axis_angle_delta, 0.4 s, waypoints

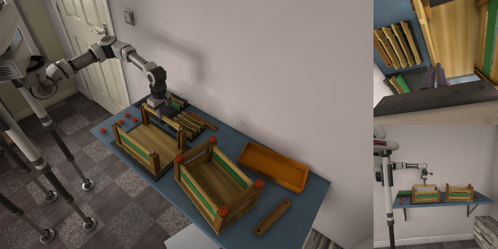R 730 -195 154, 0 0 -100, -87 -49 0, 7. Base. Camera 581 -984 873, 24 67 -70, 94 -33 1

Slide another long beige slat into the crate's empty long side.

position: 0.0 0.0 -5.9; gripper: 0.0
